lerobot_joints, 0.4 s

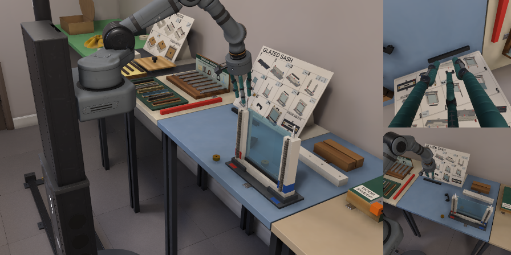R joints -46 61 52 87 15 33 -70, 666 36 119, 29 12 -95, -44 90 -2, 42. Torso joints 872. Base. Camera -292 -1225 769, 44 78 -45, 87 -49 1
{"j1.pos": -46.1, "j2.pos": 61.4, "j3.pos": 51.5, "j4.pos": 87.1, "j5.pos": 15.2, "j6.pos": 33.4, "j7.pos": -70.0, "grip.pos": 33, "t1.pos": 872.2, "forward.pos": 0.0, "left.pos": 0.0, "turn_left.pos": 0.0}

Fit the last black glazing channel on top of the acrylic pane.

{"j1.pos": -39.8, "j2.pos": 46.3, "j3.pos": 58.8, "j4.pos": 74.9, "j5.pos": -5.0, "j6.pos": 38.9, "j7.pos": -50.7, "grip.pos": 33, "t1.pos": 872.3, "forward.pos": 0.0, "left.pos": 0.0, "turn_left.pos": 0.0}
